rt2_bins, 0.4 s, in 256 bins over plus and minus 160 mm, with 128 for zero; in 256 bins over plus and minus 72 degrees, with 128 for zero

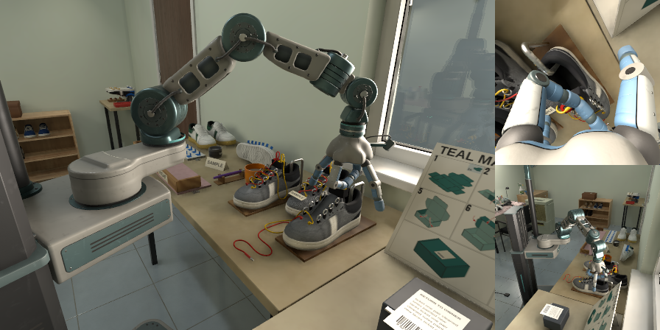R 474 -402 123, 0 0 -100, -98 22 0, 0, tips 0 -7 127, 98 0 156, 0 7 127, -97 0 156. Base. Camera -229 -583 456, 77 54 -35, 58 -82 0

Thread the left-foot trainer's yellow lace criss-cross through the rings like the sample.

0 128 128 128 128 128 128 235 128 120 130 137 128 123 128 138 130 118 128 122 128 128 128
